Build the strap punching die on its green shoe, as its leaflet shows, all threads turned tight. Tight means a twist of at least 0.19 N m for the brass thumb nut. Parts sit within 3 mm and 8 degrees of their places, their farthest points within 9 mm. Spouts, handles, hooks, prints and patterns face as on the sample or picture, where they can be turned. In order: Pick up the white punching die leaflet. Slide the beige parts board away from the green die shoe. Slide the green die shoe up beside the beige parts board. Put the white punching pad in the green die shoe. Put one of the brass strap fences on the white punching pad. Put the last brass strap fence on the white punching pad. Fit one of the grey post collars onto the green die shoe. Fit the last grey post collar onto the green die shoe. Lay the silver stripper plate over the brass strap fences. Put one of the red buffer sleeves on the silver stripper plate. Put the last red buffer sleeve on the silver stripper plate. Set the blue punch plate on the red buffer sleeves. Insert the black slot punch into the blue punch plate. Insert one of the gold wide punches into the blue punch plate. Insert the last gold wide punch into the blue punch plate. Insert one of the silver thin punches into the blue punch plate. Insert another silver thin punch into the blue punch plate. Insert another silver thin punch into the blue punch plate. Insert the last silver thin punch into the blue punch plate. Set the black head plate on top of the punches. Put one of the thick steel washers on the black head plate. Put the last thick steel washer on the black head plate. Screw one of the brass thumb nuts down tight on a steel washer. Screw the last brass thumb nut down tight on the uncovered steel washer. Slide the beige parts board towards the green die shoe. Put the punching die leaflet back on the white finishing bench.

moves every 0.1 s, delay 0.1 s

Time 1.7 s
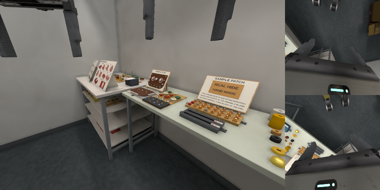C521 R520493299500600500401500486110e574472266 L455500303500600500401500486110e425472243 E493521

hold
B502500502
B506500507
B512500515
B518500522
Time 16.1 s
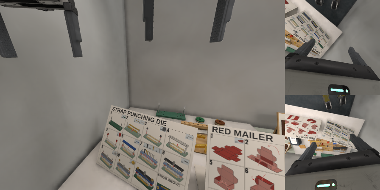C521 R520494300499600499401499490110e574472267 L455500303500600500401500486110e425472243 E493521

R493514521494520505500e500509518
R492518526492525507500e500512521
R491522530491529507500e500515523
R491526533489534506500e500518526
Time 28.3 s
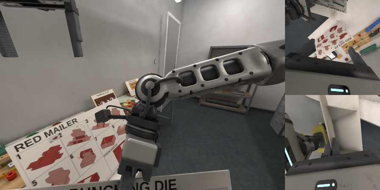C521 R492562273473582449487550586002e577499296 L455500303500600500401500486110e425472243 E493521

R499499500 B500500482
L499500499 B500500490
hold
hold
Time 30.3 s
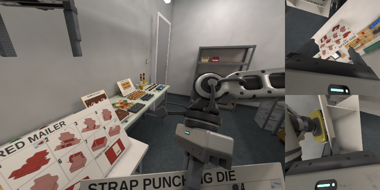C521 R523562277473582449487550586002e606508284 L455500303500600500401500486110e425471243 E493521

R500519500e500519500 L500520500e499519500
R500524501e500523501 L500525500e498522500
R500526500e500524501 L500527500e497522499
R500522500e500522500 L500523500e499521499
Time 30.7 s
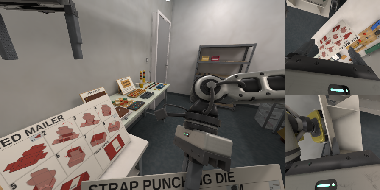C521 R523563277473582449487550586002e606507284 L455501303500600500401500486110e424471243 E493521

R500519500e500521500 L499520500e500521500
R500518500e500521500 L500520499e500521500
R500517500e500520499 L500518500e501521500
R500510500e500516498 L500511500e503517501
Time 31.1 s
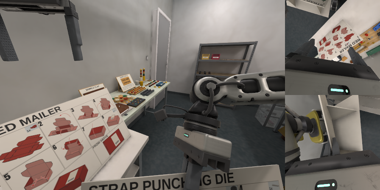C521 R523564277473582449487550586002e606507284 L455501303500600500401500486110e424471243 E493521

hold
R500499500
hold
hold
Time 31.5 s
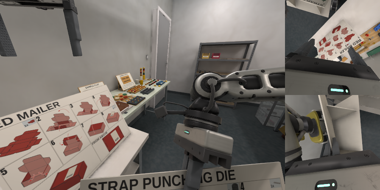C521 R523562277473582449487550586002e606508284 L455499303500600500401500486110e425472243 E493521

hold
E505501
E523502
E551505
E584508
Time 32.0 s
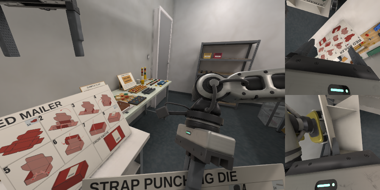C521 R524562277472582450489550586002e607508281 L457500304500600500401500488110e425472245 E494521

E614511
E637514
E652515
E658516
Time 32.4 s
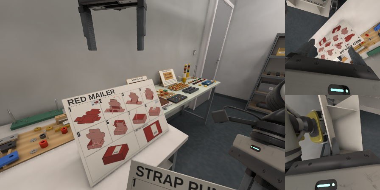C523 R544561264453582466526550583002e621507233 L493499317500600500405500530110e440471276 E518523

E653515
E639514
E616511
E585508
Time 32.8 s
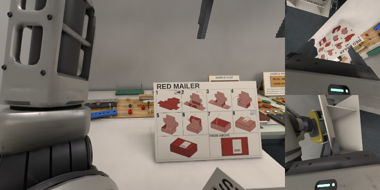C527 R559559232442582501571550550002e601505160 L551497304500600500443500582110e484469304 E556527

E551505
hold
hold
hold
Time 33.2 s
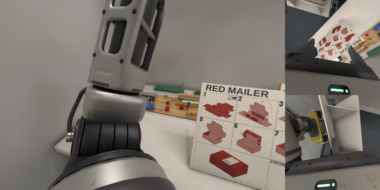C529 R558559216445582518583550527002e578504135 L572496287500600500469500595110e508468307 E573529

hold
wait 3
L501500502499499499500
L505501507498496498500
L511501514496491497500e505507513
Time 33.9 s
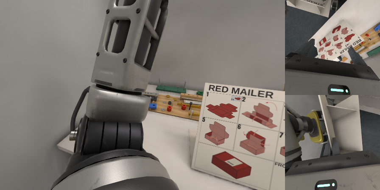C529 R558559215445582519583550526002e577504134 L573496286501600499470501595110e508468307 E574529

L516501522493486496500e508513522
L521503531490481494500e508517528
L525505541488475493500e507522532
L526509552486469494500e507527536
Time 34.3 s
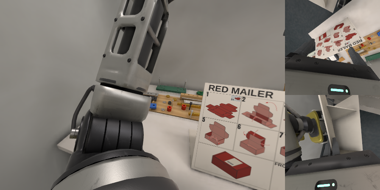C529 R558559215445582519583550526002e577504134 L579497296508599491452512587110e511473315 E574529

L526515565484463495500e505533540
L524523577482458496500e501538541
L518532588481453497500e496543541
L508542598480449499500e491547539
